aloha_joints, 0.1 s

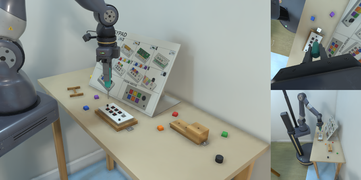R joints 37 21 113 0 46 -145, 325 -197 959, 0 0 -100, 95 30 0, 24. Torso joints 533. Camera -389 -670 1308, 81 40 -43, 45 -89 1
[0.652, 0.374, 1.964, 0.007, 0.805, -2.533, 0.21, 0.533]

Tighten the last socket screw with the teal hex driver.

[0.633, 0.406, 1.974, 0.004, 0.764, -2.808, 0.00, 0.533]
